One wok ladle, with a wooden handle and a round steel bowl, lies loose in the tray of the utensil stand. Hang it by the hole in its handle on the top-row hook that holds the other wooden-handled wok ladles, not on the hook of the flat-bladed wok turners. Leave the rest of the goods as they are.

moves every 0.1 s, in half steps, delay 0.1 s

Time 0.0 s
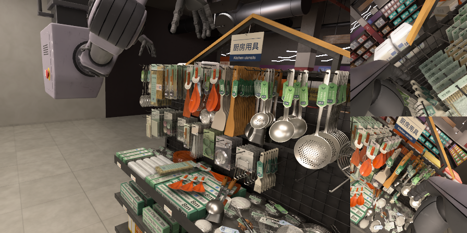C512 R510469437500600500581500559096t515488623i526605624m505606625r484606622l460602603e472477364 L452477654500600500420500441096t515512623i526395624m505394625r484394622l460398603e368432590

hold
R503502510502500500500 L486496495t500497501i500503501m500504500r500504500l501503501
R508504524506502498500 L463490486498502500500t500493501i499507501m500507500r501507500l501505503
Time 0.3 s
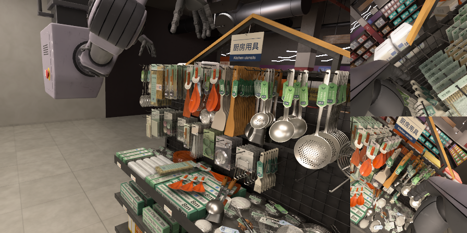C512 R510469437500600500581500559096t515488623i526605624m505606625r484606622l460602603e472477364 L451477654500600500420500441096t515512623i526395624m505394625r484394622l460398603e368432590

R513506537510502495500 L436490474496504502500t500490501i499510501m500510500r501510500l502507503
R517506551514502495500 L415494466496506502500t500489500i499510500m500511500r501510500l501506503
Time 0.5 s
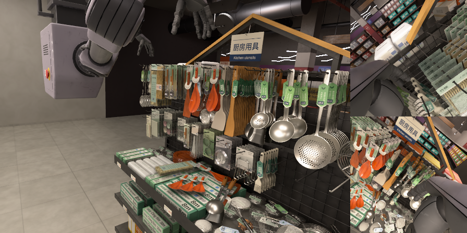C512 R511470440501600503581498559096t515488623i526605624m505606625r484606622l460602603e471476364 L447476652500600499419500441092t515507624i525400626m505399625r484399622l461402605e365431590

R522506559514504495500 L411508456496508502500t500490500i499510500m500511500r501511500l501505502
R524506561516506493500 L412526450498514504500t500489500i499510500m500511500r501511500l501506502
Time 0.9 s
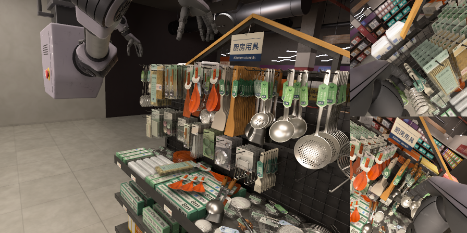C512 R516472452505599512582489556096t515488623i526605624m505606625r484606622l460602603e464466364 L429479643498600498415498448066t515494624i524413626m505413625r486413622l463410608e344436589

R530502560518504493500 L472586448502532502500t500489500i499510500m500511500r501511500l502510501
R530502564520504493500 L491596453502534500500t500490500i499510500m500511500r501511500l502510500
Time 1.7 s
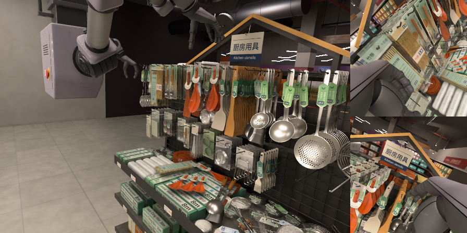C512 R527472479515592537582467547096t515488623i526605624m505606625r484606622l460602603e464448374 L429517625503600503401504488034t515478624i523430625m505429625r487428622l467427609e326470601

R508498558516498497500 L522602468501522486500t500501500i500498500m500499500
R502500552514496497500 L520600471501520486500i500497501
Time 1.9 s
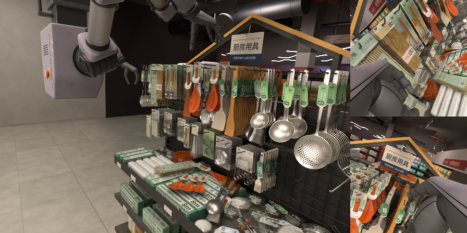C512 R528472485516589542581464545096t515488623i526605624m505606625r484606622l460602603e464443378 L431527622508600503400508497030t515475624i522431625m505430625r487428622l467428609e326479604

R497502548512496499500 L518600475503516484500m500499500
R493502545512496499500 L515604479505512484500e492592495
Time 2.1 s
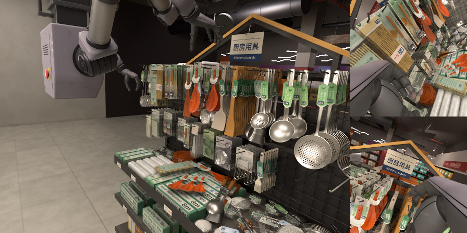C512 R528472491516587546580461545096t515488623i526605624m505606625r484606622l460602603e465440381 L434537619513599503401513504034t515477624i523429625m505429625r487428622l467428609e326489605

R491502541510496499500 L511606481507508481500e491586489
R489504539508496499500 L505604486509506483500e486596477
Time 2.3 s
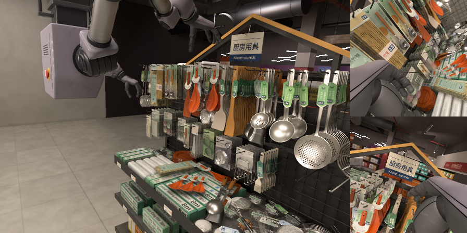C512 R528472495516586549580459545096t515488623i526605624m505606625r484606622l460602603e466437384 L435548617520598504402519508034t515478624i523429625m505429625r487428622l467428609e325499604

R486506535508496499500 L501604492511502483500
R484506533508496501500 L500608496513498485500
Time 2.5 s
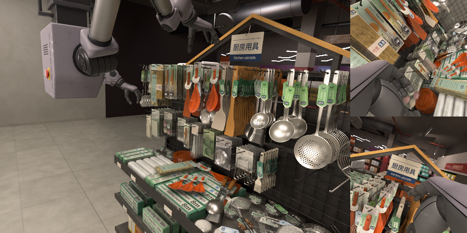C512 R526473500515584551579458545096t515488623i526605624m505606625r484606622l460602603e467435387 L436559616526596507404525510034t515478624i523429625m505429625r487428622l467428609e323508602

R482504531 L500606500517494489500
R482506529504498502500 L500608502519492491500
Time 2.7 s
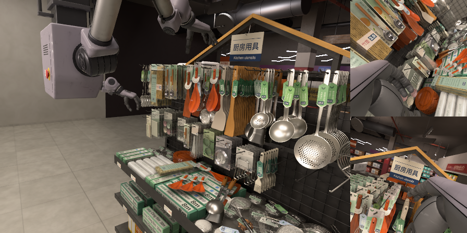C512 R524473503514583554579458545096t515488623i526605624m505606625r484606622l460602603e468434389 L436570615531594512405530511034t515478624i523429625m505429625r487428622l467428609e322521598

R482506527506496500500 L504606504522492493500
R482506525506496500500 L510608505524490496500
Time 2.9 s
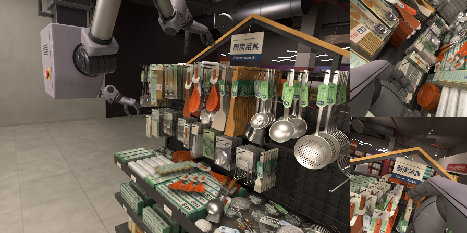C512 R522474506514583555579457545096t515488623i526605624m505606625r484606622l460602603e468431392 L436581616533592520406532510034t515478624i523429625m505429625r487428622l467428609e322533591

R482506523506498500500 L524604502524490498500
R480504523506498500500 L538596499524492500500
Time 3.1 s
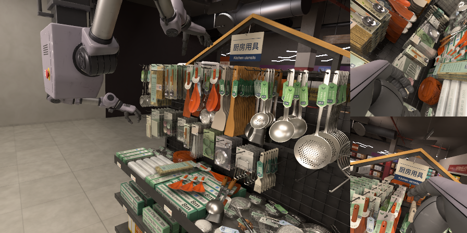C512 R521475509514582556578456545096t515488623i526605624m505606625r484606622l460602603e468430394 L438592617534590529406532509034t515478624i523429625m505429625r487428622l467428609e324545583

R479504521506498498500 L556588496524494504500
R481502519506498498500 L574572491520494507500
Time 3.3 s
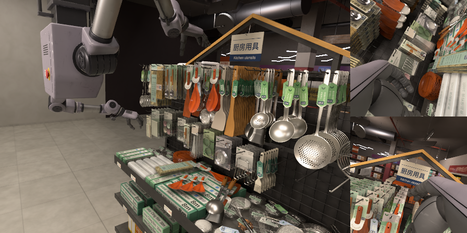C512 R518475511514580558577455544096t515488623i526605624m505606625r484606622l460602603e468428396 L442602617532587537405531510034t515478624i523429625m505429625r487428622l467428609e329557574

R481502517508496499500 L576554491515496507500
R485502513506496500500 L563534490510498505500
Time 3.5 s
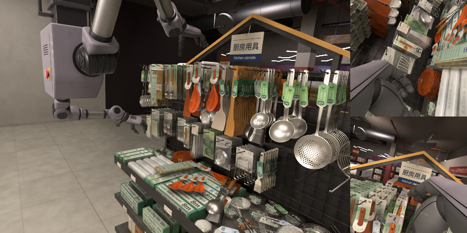C512 R516475513515579560577453544096t515488623i526605624m505606625r484606622l460602603e468427398 L450609616529585544405528510034t515478624i523429625m505429625r487428622l467428609e339566567

R489502509504498500500 L540516493506500504500
L516506497
